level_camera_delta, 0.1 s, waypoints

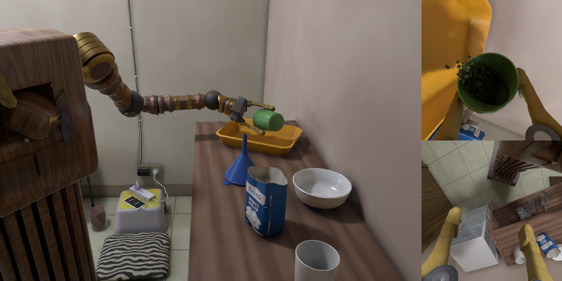R -345 159 455, 0 100 0, 60 0 80, 100. L 192 438 1121, 88 21 -43, 39 -84 39, 75. Camera 539, 0 42 91, 100 0 0

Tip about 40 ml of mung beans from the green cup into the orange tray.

R500500500500500500500 L499499502496500498495
